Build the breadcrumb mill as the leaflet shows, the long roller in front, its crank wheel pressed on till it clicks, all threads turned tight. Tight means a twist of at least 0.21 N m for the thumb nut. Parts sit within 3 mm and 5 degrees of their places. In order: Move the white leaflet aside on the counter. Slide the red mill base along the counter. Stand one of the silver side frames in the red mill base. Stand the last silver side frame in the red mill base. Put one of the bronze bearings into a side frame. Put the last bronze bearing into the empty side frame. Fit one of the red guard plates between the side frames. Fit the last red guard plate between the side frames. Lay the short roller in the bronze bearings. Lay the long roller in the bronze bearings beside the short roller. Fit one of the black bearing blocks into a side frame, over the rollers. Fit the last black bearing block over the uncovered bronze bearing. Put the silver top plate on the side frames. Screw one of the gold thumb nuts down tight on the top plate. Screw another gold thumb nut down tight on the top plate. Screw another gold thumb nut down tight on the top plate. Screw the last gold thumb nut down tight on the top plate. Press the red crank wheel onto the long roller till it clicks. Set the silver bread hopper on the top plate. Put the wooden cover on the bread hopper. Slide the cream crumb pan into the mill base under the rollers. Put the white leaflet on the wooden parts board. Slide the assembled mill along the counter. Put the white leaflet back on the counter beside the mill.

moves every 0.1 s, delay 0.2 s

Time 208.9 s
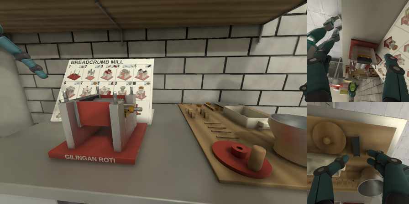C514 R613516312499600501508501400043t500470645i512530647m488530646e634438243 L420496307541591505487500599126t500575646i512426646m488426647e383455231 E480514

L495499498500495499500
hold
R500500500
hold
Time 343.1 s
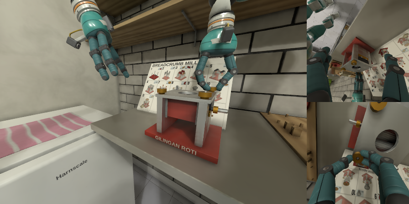C514 R544504330498600502403498525017t500480645i512514646m488516646e606438288 L476496326542591500500500600126t500575646i512426646m488426647e417454261 E480514

R501498501500489500500t500498500i500502500m500502500
R501497500500481500500t500497500i500503500m500503500
R500498500500465500500t500496500i500504500m500504500e500500500
R500500500500449500500t500495500i500509500m500507500
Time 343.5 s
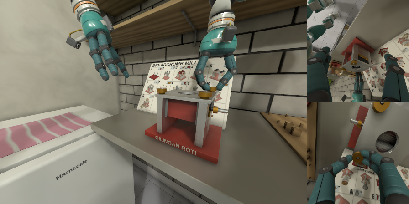C514 R544504330498600502401498514022t500478645i512516647m488518647e606438288 L476496326542591500500500600126t500575646i512426646m488426647e417454261 E480514

R500500500500442500500t500498500
R500500500500441500500i500505500m500504500
R500500500500441499500m500501500e500502501
R500500500500441499500
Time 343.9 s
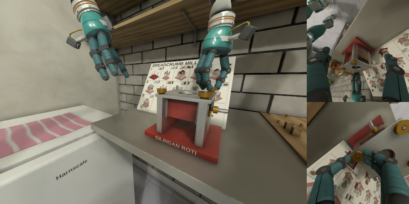C514 R544503330498600501424499435033t500474645i512525647m488524647e607440288 L476496326542591500500500600126t500575646i512426646m488426647e417454261 E480514

R500500500500442500500
R500501500500442500500e502503500
R500500500500441500500
R500499500500441500500
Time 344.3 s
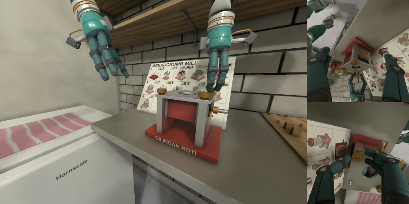C514 R544504330498600501489501401033t500474645i512525647m488525647e607441289 L476496326543591500500500600126t500575646i512426646m488426647e417455260 E480514

R500501500500441500500
R500500500500441500500e500502501
R500500500500441500500
R500500500500442500500
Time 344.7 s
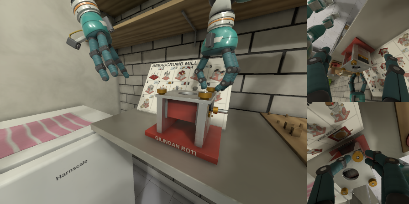C514 R544504330498600502576502435033t500474645i512525647m488525647e607443289 L476496326542591500500500600126t500575646i512426646m488426647e417455260 E480514

R500500500500441500500
R500500500500441500500e500500500
R500500500500441500500
R500500500500441500500
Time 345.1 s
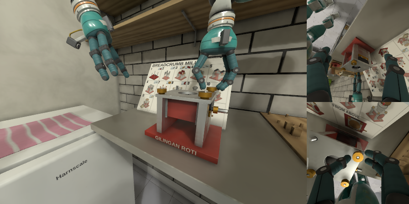C514 R544504330498600502600502506033t500474645i512525647m488525647e608444290 L476496326542591500500500600126t500575646i512426646m488426647e417454260 E480514

R500501500500441500500
R500500500500441500500
R500500500500441500500e499501501
R500500499500442500500
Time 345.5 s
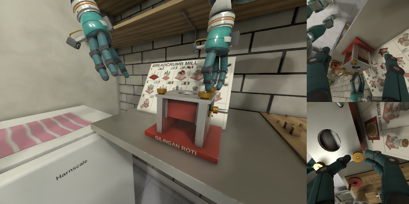C514 R544504330498600502560500580033t500474645i512525647m488525647e608446290 L476496326543591500500500600126t500575646i512426646m488426647e417455260 E480514

R500499500500442500500
R500501500500441500500
R500501500500441500500e500502501
R500501500500445500500
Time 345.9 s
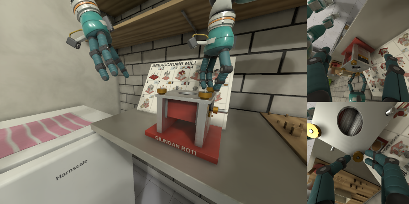C514 R544504330498600502478498598033t500474645i512525647m488525647e608447290 L476496326542591500500500600126t500575646i512426646m488426647e417455260 E480514

R500500500500465500500
R500500500500487500500
hold
hold
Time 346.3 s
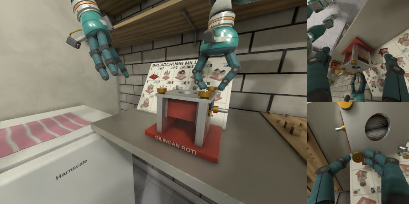C514 R544504330498600502425497566033t500474645i512525647m488525647e609447290 L476495326542591500500500600126t500575646i512426646m488426647e417454261 E480514

R500501500500502500500t500504500i500495500m500495500
R500501500500503500500t500505500m500494500
R500501500500504500500i500495500
R500501500500504500500t500505500i500495500m500494500
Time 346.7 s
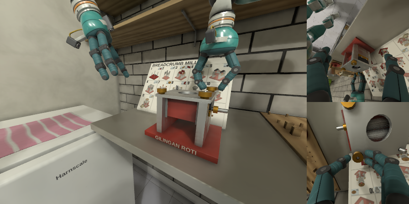C514 R544504330498600501426497567027t500477645i512522647m488521647e609448291 L476496326542591500500500600126t500575646i512426646m488426647e417454261 E480514

R500501500500503500500t500499500i500495500m500494500
R500500500500503500500t500499500i500495500m500494500
R500500500500504500500i500495500m500499500
R500500500500505500500i500494500m500500499
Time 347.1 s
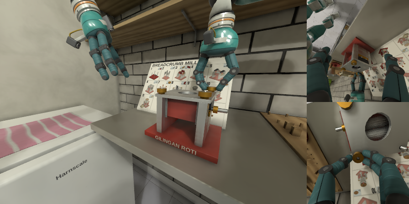C514 R544504330498600502429497571022t500478646i512517647m488517648e609448291 L476496326542591500500500600126t500575646i512426646m488426647e417454261 E480514

R500501500500510500500t500503499i500498499m500495498
R500501500500518500500t500508497i500495497m500491497
R501500500500534500500t500510497i500494497m500490497
R501500500500549500500t500510497i500493497m500489497e499496499
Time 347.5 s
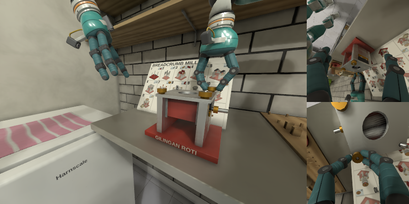C514 R544504330498600502441497581019t500479645i512514647m488516647e608448291 L476496326543591500500500600126t500575646i512426646m488426647e417454261 E480514

R501500500500556500500t500511496i500492497m500489496
R501500499500558500500t500512496i500491497m500488496
R501500499500559500500e499496499
R500500499500558500500
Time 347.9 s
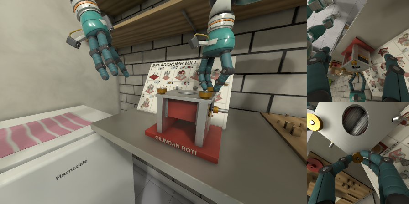C514 R544504331498600502504498600018t500480645i512513646m488516647e608447290 L476496326543591500500500600126t500575646i512426646m488426647e417454260 E480514

R500500499500558500500
R500500499500558500500e499495499
R500500499500558500500
R500499499500558501500
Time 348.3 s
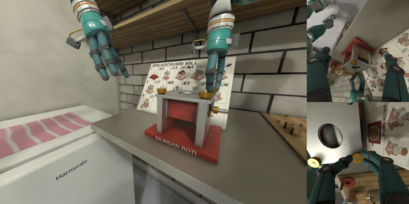C514 R544505331498600502578500562017t500480645i512513646m488516647e608445290 L476496326542591500500500600126t500575646i512426646m488426647e417455260 E480514

R500499499500558501500
R500500499500558500500e498495499
R499500499500558500500
R499500499500558500500
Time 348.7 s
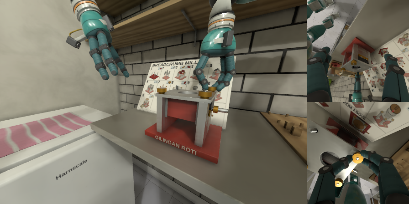C514 R544504330498600502598502481017t500480645i512513646m488516647e608443289 L476495326542591500500500600126t500575646i512426646m488426647e417454260 E480514

R499500499500558501500
R499500500500558500500e500495498
R499500500500558500500
R499500500500558500500
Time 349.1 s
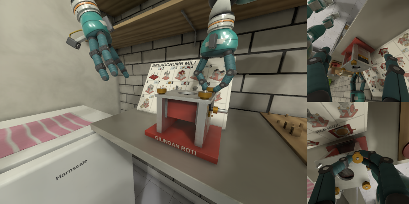C514 R544505330498600501540502409017t500480645i512513646m488516647e607442289 L476496326542591500500500600126t500575646i512426646m488426647e417455260 E480514

R499500500500559500500
R499500500500559500500e499494498
R499500501501558500500i500493497m500487495
R500500501501558500500
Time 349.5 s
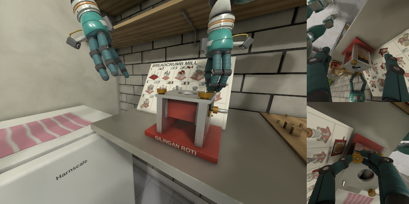C514 R544505330498600501467500406017t500480645i512513646m488516647e607441289 L476496326542591500500500600126t500575646i512426646m488426647e417454261 E480514

R500500501500558500500
R500500501500558500500
R500500501500558500500e498493498
R501500501500555500500
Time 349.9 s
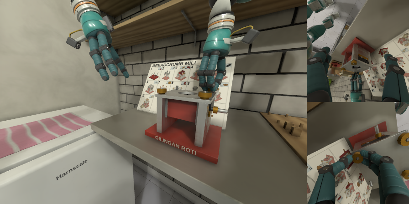C514 R544505330498600501404499473017t500480645i512513646m488516647e606439288 L476496326542591500500500600126t500575646i512426646m488426647e417454261 E480514

R501499501500535500500
R501500501500513500500
hold
hold
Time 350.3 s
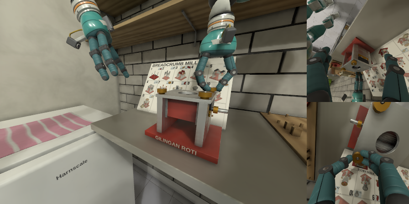C514 R544505330498600501403498524017t500480645i512513646m488516647e606438288 L476496326543591500500500600126t500575646i512426646m488426647e417454261 E480514

R501499500500498500500t500509497i500495498m500490496
R501499500500495500500t500503499i500498499m500497499
R501498501500489500500t500499500i500501500m500501500
R501497501500481500500t500498500i500502500m500502500
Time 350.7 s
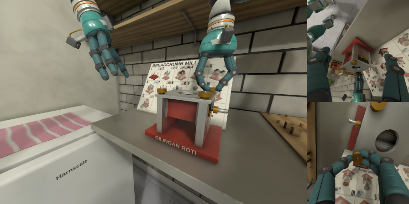C514 R544505330498600501403497522018t500480645i512514646m488516647e606438288 L476496326542591500500500600126t500575646i512426646m488426647e417454260 E480514

R501497500500466500500t500497500i500503500m500503500
R500499500500452500500t500496500i500503500m500504500
R500501500500446500500t500495500i500508500m500507500
R500501500500444499500t500498500e500502501
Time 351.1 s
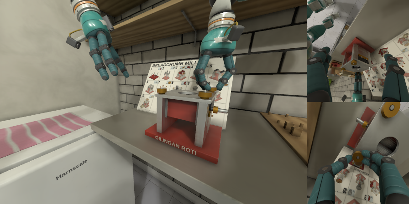C514 R544504330498600501401498485024t500477645i512518647m488519647e607439288 L476496326542591500500500600126t500575646i512426646m488426647e417454261 E480514

R500500500500444500500i500505500
R499499500500444500500
R500501500500444500500
R500501500500443500500e501501500
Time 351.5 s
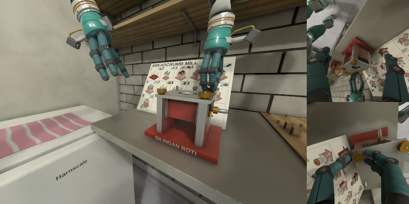C514 R544504330498600501444500417033t500474645i512524647m488525647e607441289 L476496326543591500500500600126t500575646i512426646m488426647e417455260 E480514

R500500500500444500500m500500499
R500499500500444500500
R500499500500444500500
R500500500500444500500
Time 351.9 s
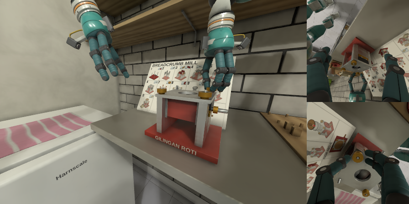C514 R544504330498600501533502406033t500474645i512525647m488525646e607442289 L476496326542591500500500600126t500575646i512426646m488426647e417454261 E480514

R500500500500444500500e500500500
R500501500500444500500
R499500500500444500500
R500501500500443500500
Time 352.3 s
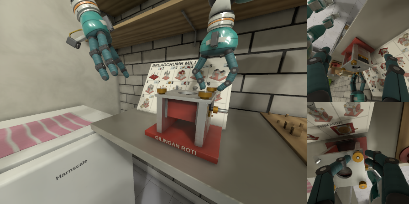C514 R544504330498600501587502451033t500474645i512525647m488525646e607443289 L476496326542591500500500600126t500575646i512426646m488426647e417454260 E480514

R500500500500443500500
R500500500500444500500e501501500
R500500500500444500500
R500499500500444500500
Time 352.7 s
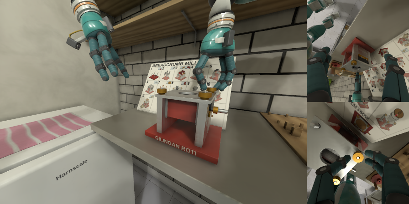C514 R544504330498600502595501532033t500474645i512525647m488525646e608445290 L476496326542591500500500600126t500575646i512426646m488426647e417455260 E480514

R500500500500444500500
R500502499500448500500
R500502499500467500500
R500500500500488500500
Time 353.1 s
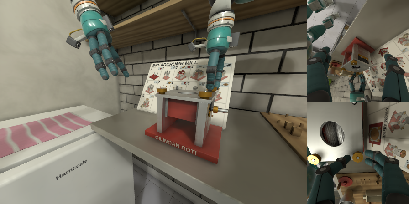C514 R544504330498600502533499594033t500474645i512525647m488525646e608446290 L476495326542591500500500600126t500575646i512426646m488426647e417454261 E480514

hold
hold
R500501500500502500500t500504500i500495500m500497500e499496499
R500502500500503500500m500496500
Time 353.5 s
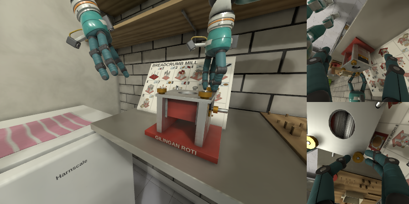C514 R544504330498600502522499597033t500474645i512525647m488525646e608447290 L476496326542591500500500600126t500575646i512426646m488426647e417454261 E480514

R500500500500503500500t500505500i500495500
R500501500500503500500t500504500i500495500m500496500
R500500500500504500500t500504500i500495500m500496500
R500500500500504500500t500505500i500495500m500496500
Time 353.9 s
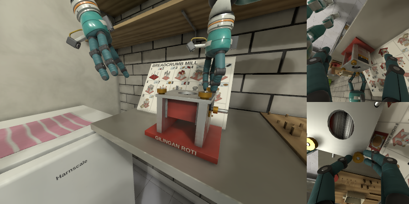C514 R544505330498600502527499596024t500479645i512519647m488521646e608446290 L476496326543591500500500600126t500575646i512426646m488426647e417454261 E480514

R500500500500504500500t500499500i500494500m500496500
R500500501500505500500i500499500m500499501
R500500501500510500500t500512495i500491496m500493497
R500500500500517500500t500525489i500483492m500485494
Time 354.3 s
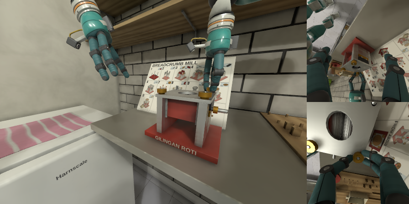C514 R544505330498600502533499594021t500479646i512516647m488518647e608446290 L476496326542591500500500600126t500575646i512426646m488426647e417454261 E480514

R500500499500531500500t500533483i500477489m500478490
R501499500500545500500t500530484
R501499500500551500500i500477489
R501499500500552500500t500529484e500495498
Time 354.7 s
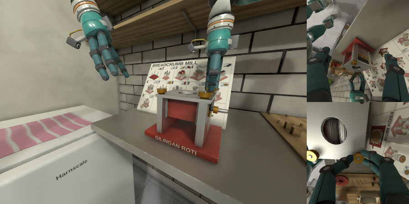C514 R544505330498600502563500578015t500483645i512514646m488516646e608446290 L476496326543591500500500600126t500575646i512426646m488426647e417454260 E480514

R501499500500552500500
R501499500500552500500
R501499499500552500500
R501499499500552500500e500495498
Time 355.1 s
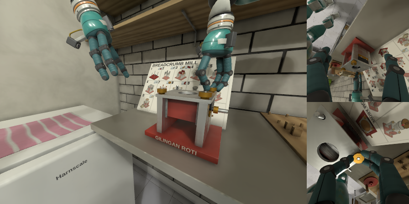C514 R544505330498600502600502503015t500483645i512514646m488516646e608444290 L476496326542591500500500600126t500575646i512426646m488426647e417454260 E480514

R501499499500552500500
R501499499500552500500
R501499499500552500500
R500499498500552500500e498495499
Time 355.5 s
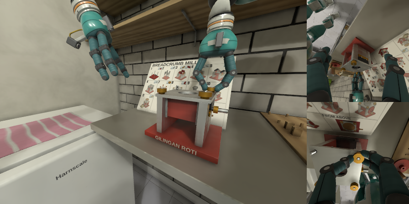C514 R544505331498600502580502440015t500483645i512514646m488516646e607443289 L476496326542591500500500600126t500575646i512426646m488426647e417454260 E480514

R500499498500552500500
R500499498500550500500
R500499498500542500500
R499499499500532500500
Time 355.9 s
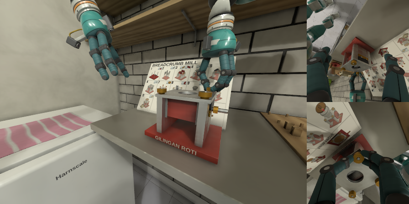C514 R544505331498600502508502400015t500483645i512514646m488516646e607442289 L476496326542591500500500600126t500575646i512426646m488426647e417454260 E480514

R499499499500527501500
R499498499500526501500e500496498
R499498499500526500500
R499498499500526500500
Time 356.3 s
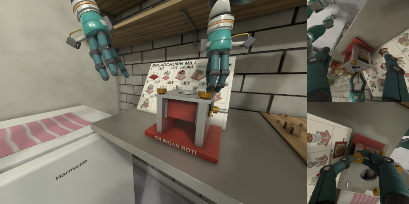C514 R544505331498600501464501407015t500483645i512514646m488516646e607441289 L476496326542591500500500600126t500575646i512426646m488426647e417454260 E480514

R499499499500527500500
R499498499500527500500
R499498499500526500500
R499498499500526500500
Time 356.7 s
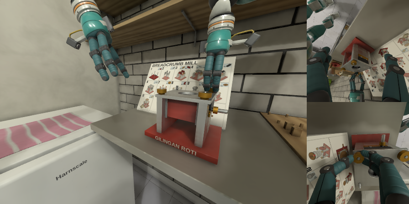C514 R544505330498600501431500428015t500483645i512514646m488516646e607441288 L476496326542591500500500600126t500575646i512426646m488426647e417455260 E480514

R499498499500526500500e498495499
R498498500501525500500
R498498500501520500500
R500500500500500500500
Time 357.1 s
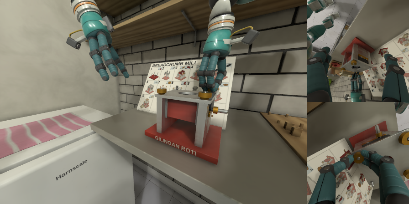C514 R544505330498600501409499458015t500483645i512514646m488516646e606439288 L476496326542591500500500600126t500575646i512426646m488426647e417454260 E480514

hold
hold
hold
hold
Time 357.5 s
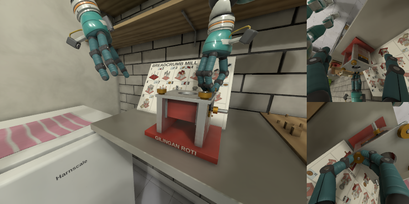C514 R544505330498600501409499457015t500483645i512514646m488516646e607440288 L476496326542591500500500600126t500575646i512426646m488426647e417454260 E480514

R499499500500501500500
R499498499501507500500t500530483i500476488m500477489
R498497499501512500500
R498497500501509500500
hold
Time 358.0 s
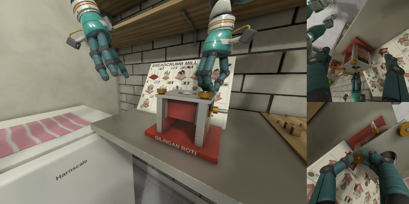C514 R544505330498600502406499467015t500483645i512514646m488516646e607439288 L476496326542591500500500600126t500575646i512426646m488426647e417454260 E480514

R498497500500502500500
hold
hold
R499500500500500500500
